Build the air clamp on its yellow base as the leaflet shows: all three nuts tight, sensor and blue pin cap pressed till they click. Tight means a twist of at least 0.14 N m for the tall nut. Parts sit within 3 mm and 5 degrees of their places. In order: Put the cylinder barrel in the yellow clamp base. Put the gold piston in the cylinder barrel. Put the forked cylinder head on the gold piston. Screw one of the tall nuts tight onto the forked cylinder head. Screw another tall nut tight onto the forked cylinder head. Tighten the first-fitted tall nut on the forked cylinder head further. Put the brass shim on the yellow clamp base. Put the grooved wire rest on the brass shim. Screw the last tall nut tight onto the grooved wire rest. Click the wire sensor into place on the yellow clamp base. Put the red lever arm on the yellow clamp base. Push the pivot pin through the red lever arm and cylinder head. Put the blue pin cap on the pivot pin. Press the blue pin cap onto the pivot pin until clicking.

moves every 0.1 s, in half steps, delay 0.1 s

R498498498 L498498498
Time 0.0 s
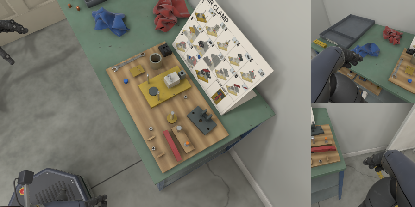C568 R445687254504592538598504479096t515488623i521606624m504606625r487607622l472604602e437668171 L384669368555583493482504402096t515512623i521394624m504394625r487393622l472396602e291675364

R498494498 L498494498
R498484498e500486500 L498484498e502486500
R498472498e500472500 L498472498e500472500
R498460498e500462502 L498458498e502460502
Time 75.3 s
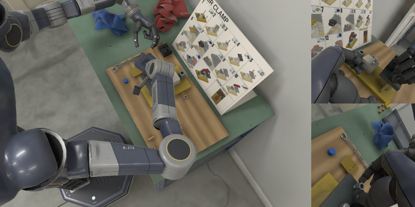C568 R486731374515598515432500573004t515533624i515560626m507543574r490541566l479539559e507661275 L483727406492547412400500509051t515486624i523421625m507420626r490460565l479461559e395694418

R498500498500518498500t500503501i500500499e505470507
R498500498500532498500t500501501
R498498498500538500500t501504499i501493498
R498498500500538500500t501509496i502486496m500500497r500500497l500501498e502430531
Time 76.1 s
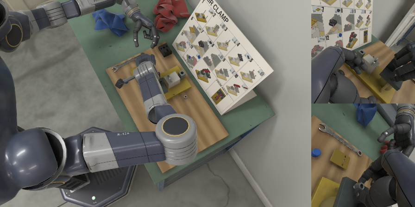C568 R486731374521598506472501596000t515535624i516558625m507544571r490541563l479539557e508643282 L483727407492546412400500509051t515486624i523421625m507420626r490460565l479461559e395694418

R498498498502540500500i503485495m500500497l500500498
R498498498500550500500m500500497r500500497l500500498
R498498500500574500500
R500500502500592500500i502484494m500500497r500501497l500501498e477560555
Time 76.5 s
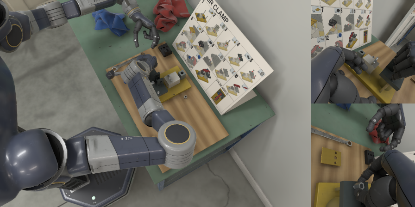C568 R486731374521598498509500600000t515536624i517558626m507544567r490540559l479540554e507654282 L483727406492547412400500509051t515486624i523421625m507420626r490460565l479461559e395694418

R500500502500598500500
R500500500500600498500e461538586
R500498500498600500500m500501498r499501499l500501499
R502498500498600500500e448528586
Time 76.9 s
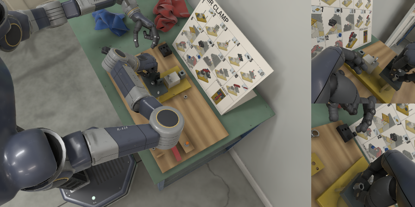C568 R486731374514598485574499567001t515534624i517557625m507544565r490541557l479540552e501665296 L483727406492546412400500509051t515486624i523421625m507420626r490460565l479461559e395693418

R502500498498600500500
R500500498498584500500i501487495r500501499l500501499
R498498498498544500500
Rt504515495r500501499
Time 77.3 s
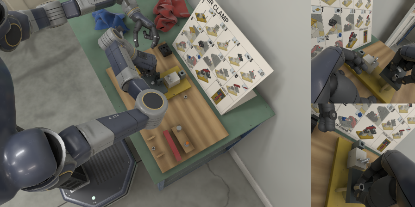C568 R487732375502598479600499508002t514534624i517556625m507545563r490542556l478542551e491671311 L483727406492546412400500509051t515486624i523421625m507420626r490460565l479461559e395693418

hold
hold
hold
hold
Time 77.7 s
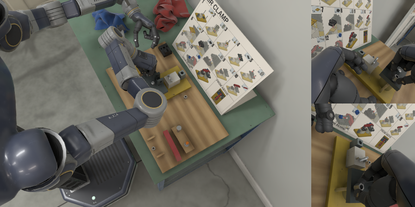C568 R487732374502598479600500507002t515534624i516557625m507545563r490543556l478542551e490671312 L483727406492547412400500509051t515486624i523421625m507420626r490460565l479461559e395693418

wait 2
Rt502509497i501492497
R496498497500490500500t500502500i500499500
R496498497500454500500t500499500i500501500e526484473
R494498497502420500500t500497500i500502500
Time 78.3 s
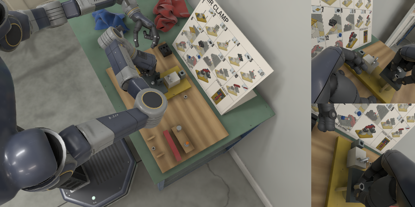C568 R486731375504598479599500515003t515534624i516558626m507545563r490543556l478542551e490671312 L483727406492546412400500509051t515486624i523421625m507420626r490460565l479461559e395693418

R495498493500406500500t500496500i500502500e551474430
R497498492500404500500t500497500
R497498494500404502500t500499500i500500499e545468417
R497498494500402502500t500501500i500500499
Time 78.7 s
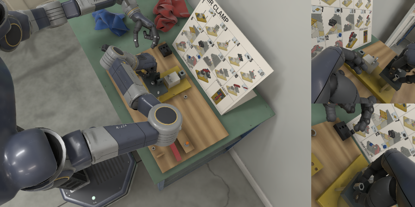C568 R486731374517598486565500576008t515530624i516561626m507545563r490543556l478542551e500666298 L483727406492546412400500509051t515486624i523421625m507420626r490460565l479461559e395693418

R497500494502402502500e530454425
R497500492502406502500
R501498494502428500500
R503498496502450502500e508442489
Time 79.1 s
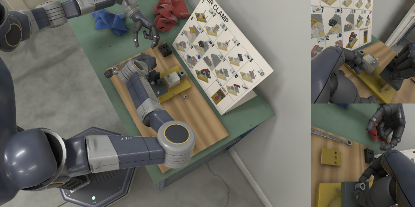C568 R485731374522598500498500600007t515531624i516562625m507545563r490543556l478542551e507655282 L483727406492547412400500509051t515486624i523421625m507420626r490460565l479461559e395693418

R501498496500458502500
R501498496500460502500
R502498498500462500500
R502498498502464498500e501512490
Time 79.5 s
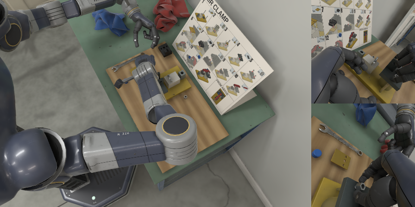C568 R486731374520598507466500594007t515531624i516561625m507545563r490543556l478542551e508643282 L483727406492546412400500509051t515486624i523421625m507420626r490460565l479461559e395693418

R501498496500464500500
R499498494500464502500i499501500m500500502r500499502l500499501e503584462
R499498496502462500500r500498502l501498502e496592467
R499500496500464500500t500499500i500502500r500497503l501498503e490580481
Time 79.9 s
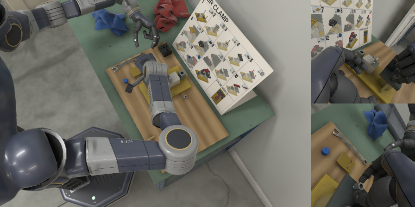C568 R486731374517598512442500581007t515531624i515562625m507545564r490542557l478542551e508650278 L483727406492547412400500509051t515486624i523421625m507420626r490460565l479461559e395694418

R498500498500476500500m499499507r500499505l501498506
R498500498500490500500m499500505
Rm500500503r500500503
Rm500500502r500500502l500500502
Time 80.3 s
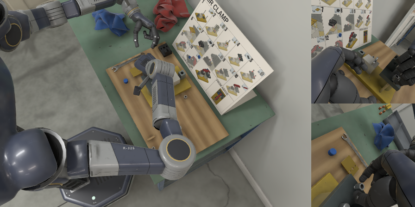C568 R486731374515598515430500572009t515530624i516564625m506544569r490541562l479539557e507661275 L483727406492546412400500509051t515486624i523421625m507420626r490460565l479461559e395693418

Rm500500502r500500502l500500502
R498498498r500500502
Rt500504500i500497500m500500504r500500503
R498498498500502500500
R500500498500504500500
Rt500503500i500497500
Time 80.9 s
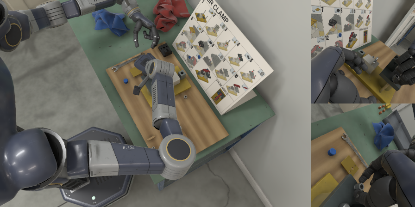C568 R486731374515598515431500573004t515533624i516561625m506544574r490540566l478539559e507661275 L483727406492547412400500509051t515486624i523421625m507420626r490460565l479461559e395693418

R498498500500508500500t500503500i500497500e502490502
R498498500500522500500t500501500i500498500e505468505
R498500500500534498500t500504499i500496499m500500499r500500499
R498500500500540498500t501510497i501491497m500500497r500500497l501501498e505436521
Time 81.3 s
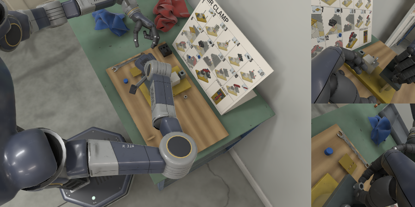C568 R486731374517598512441500581003t515534624i516560625m506544574r490540566l478539559e507657276 L483727406492547412400500509051t515486624i523421625m507420626r490460565l479461559e395693418

R498500500500540500500t501514495i502486495e502426533
R496498497500540502500t502514495m500500497r500500497l501500497
R496498497500540502500t502515495i503486495m500500497r500500497l500500498
R496498499500540500500m500500497l500500498
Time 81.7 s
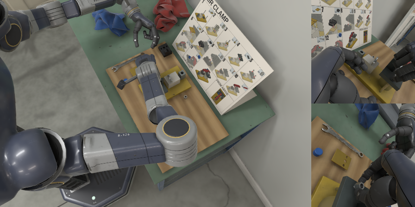C568 R486731374520598506467501594000t515536624i516559625m506544571r490540563l479540557e508643281 L483727406492546412400500509051t515486624i523421625m507420626r490460565l479461559e395694418

R496498499502542500500m500500497r500500497l500500498
R496498499502542500500i501486495m500500497r500500497l501501498
R496500499500558500500e492556515
R498500502498582500500m500500497r500501497l500501498
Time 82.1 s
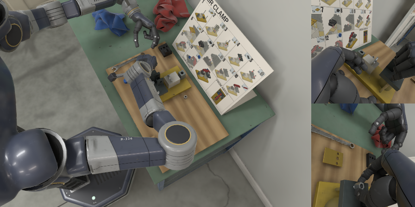C568 R486731374521598500499500600000t514536624i516559625m507544567r490540560l479540554e508652281 L484727406492547412400500509051t515486624i523421625m507420626r490460565l479461559e395694418

R500498502500596500500e473556565
R500498502500600498500
R502498502498600498500t503515495m500501498r499501499l500501498e459540585
R502498502498600500500
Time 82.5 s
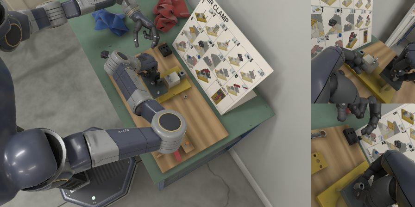C568 R486731374516598487565500576001t514535624i516558625m507544565r490541557l479541552e503664293 L483727406492547412400500509051t515486624i523421625m507420626r490460565l479461559e395693418

R502498500498600500500e447526582
R502500498498600500500t504516495i502488496m500500499r500501499
R500500498498570498500
R499498496498528500500
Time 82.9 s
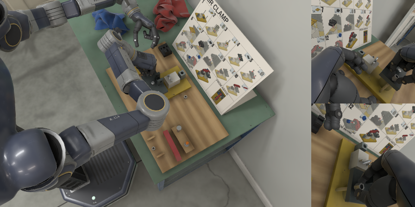C568 R486732375503598479599500513001t514535624i516558625m507545563r490542556l478542551e492670310 L483727406492547412400500509051t515486624i523421625m507420626r490460565l479461559e395693418

hold
R501498496500502500500
hold
Rt503514495i502488495r500501500
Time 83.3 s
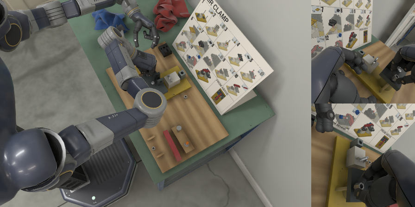C568 R486731374502598479600499507001t515535624i516558625m507545563r490542556l478542551e490671312 L483727406492547412400500509051t515486624i523421625m507420626r490460565l479461559e395693418

R498500498500498500500t502506498i501495498
R500498498500496500500t500499500i500501500r500499500
R498498498500468500500t500498500i500502500r500499500e518488482
R496498497500428500500t500497500i499503500
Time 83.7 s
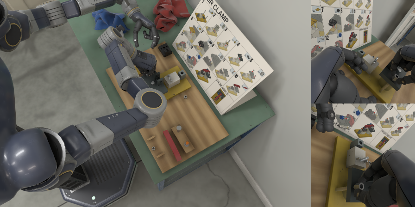C568 R486731375503598479599499511003t514534624i516559625m507545563r490542556l478542551e490671312 L483727406492546412400500509051t515486624i523421625m507420626r490460565l479461559e395693418

R497500494500408502500t500497500i499504500e551476434
R497500492500404502500i499502500
R497498494500402500500i500501500e545468421
R495498493500402500500m500500501
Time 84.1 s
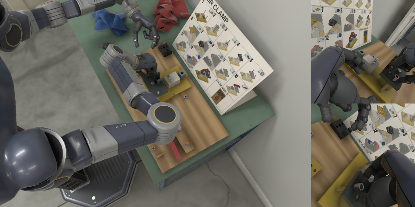C568 R486732374516598485569500572008t514531624i515563625m507545563r490542556l478542551e500666299 L483727406492546412400500509051t515486624i523421625m507420626r490460565l479461559e395694418

R495500493500402502500m500500502r500498503l500499501e532460422
R497500494502402502500i500501500m500499507r500499506l501498505e527442433
R499498494502420502500m500499505r500499505l500498504
R501498494502444502500m500497505l501498504
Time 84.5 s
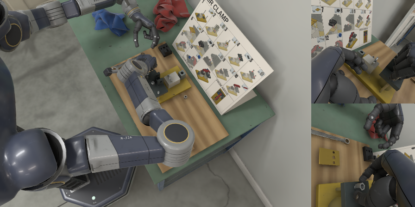C568 R486732374522598499503501600008t514531624i515563625m507544567r490540560l479540554e507656283 L483727406492547412400500509051t515486624i523421625m507420626r490460565l479461559e395693418

R501498496502458502500m500498504r500500502l500499505
R500498498500460502500r500500502e498440514 Le504498503
R500498498500460500500r500500502
R500498498502464500500m499501501r500500502
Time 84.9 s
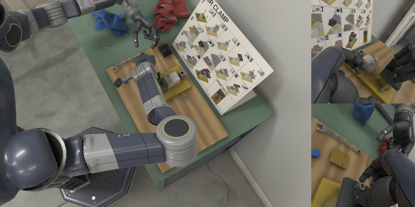C568 R486732374520598506469501595007t514531624i515564625m507542572r490540563l478539559e508644282 L483727406492546412400500509051t515486624i523421625m507420626r490460565l479461559e395693418

R501498496502466500500m499501501r500500502e505534478
R501500496500464500500r500500502e505580462
R499500496500464500500m500501501e498592466
R499498494500464500500m500501501e493580479
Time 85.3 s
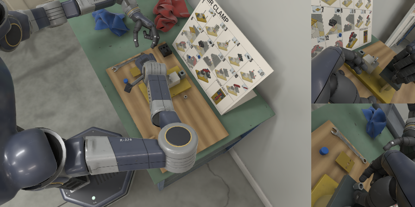C568 R486731374518598512445500583008t514531624i515564625m506542573r490540565l478539559e508649278 L483727406492547412400500509051t515486624i523421625m507420626r490460565l479461559e395693418

R499498496500468500500m500501501
Rm500501501
hold
hold
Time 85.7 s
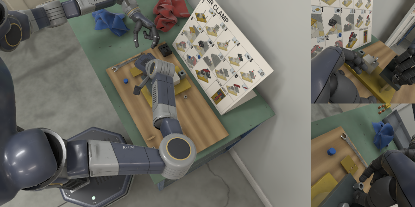C568 R486731374515598515431500572008t514531624i515564625m506543574r490540566l478539559e507660275 L483727406492546412400500509051t515486624i523421625m507420626r490460565l479461559e395693418

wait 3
R499500496
hold
hold
Rt501503500i500498500
R498500498500502500500t500505500i500496500
Ri500496500
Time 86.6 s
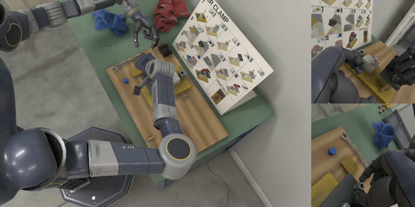C568 R486731374515598515431500573008t515531624i515564625m506544574r490540566l478539559e507660275 L483727406492547412400500509051t515486624i523421625m507420626r490460565l479461559e395693418

R500498498500504500500t500505500i500495500
R500498498500518500500t500503500i500495500e504480503
R498498498500532498500t501504499i501496499
R498498500500538498500t501509496i502490496m500500498r500500498l501501498e506446513
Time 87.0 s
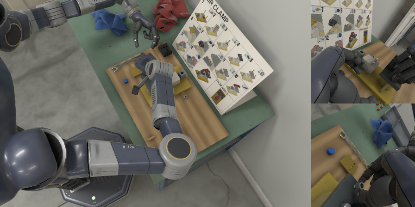C568 R486732374516598513436500577002t515535625i515560626m506544574r490540566l478539559e507658275 L483727406492547412400500509051t515486624i523421625m507420626r490460565l479461559e395693418

R500500500500540500500t502515494i503485494m500500497r500500497e503432527
R498500498500540500500i502485494l501501497
R496498497502538500500m500500497r500500497
R496498497502540502500m500500497r500500497l500500498e499514504 Le504498501
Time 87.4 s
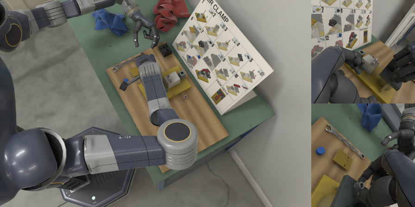C568 R486732374520598508461501592000t515537624i516559625m506544572r490540563l479540557e508645281 L483727407492547412400500509051t515486624i523421625m507420626r490460565l479461559e395693418

R498498500500542500500m500500497l500500498
R498498500500540500500m500500497r500500497l500500498
R498498500500550500500
R500498500500572500500m500500497r500501497l500501498e486560528
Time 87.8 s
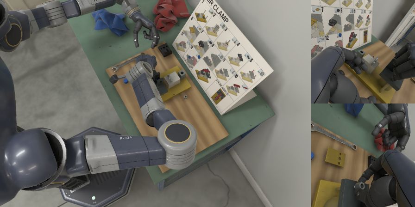C568 R486732374521598502491500600000t515536624i516559625m506544568r490540560l479540555e508651281 L483727406492547412400500509051t515486624i523421625m507420626r490460565l479461559e395693419

R500498502500592498500
R502498502500598498500e468548578
R502498502500598498500t502515495m500500497r499501498l500501498
R504498503500600498500e457530585
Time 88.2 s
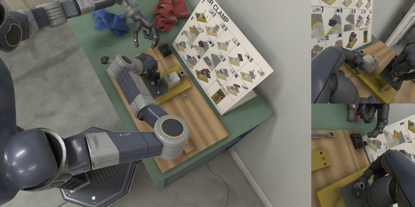C568 R486732374518598489552500585000t515536624i516559625m506544566r490541558l478541553e503664291 L483727406492547412400500509051t515486624i523421625m507420626r490460565l479461559e395693419

R504498501500600500500
R504498501498598500500e448522576
R504498499498582500500
R503498496498544498500
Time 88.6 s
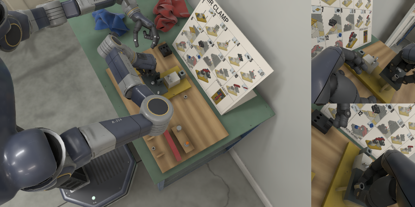C568 R486732374505598480597500526001t515535624i516558625m506544563r490542556l478542551e493670308 L483727406492546412400500509051t515486624i523421625m507420626r490460565l479461559e395693419

R501498496
R501498496500502500500
hold
Rt501510497i501492498r500501500
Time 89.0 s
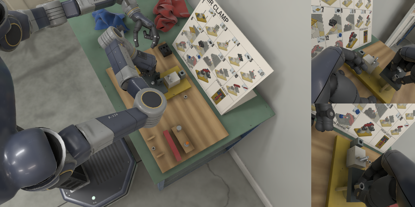C568 R486732374502598479600500507001t515535624i516558625m507544563r490542556l478542551e490672312 L483727406492547412400500509051t515486624i523421625m507420626r490460565l479461559e395693419

R500498498500496500500t500502500i500499500r500501500
R500498498500480500500t500499500i500501500r500499500
R499498496500444500500t500498500i500502500r500499500e531486464
R497498496500414500500t500498499i500503499
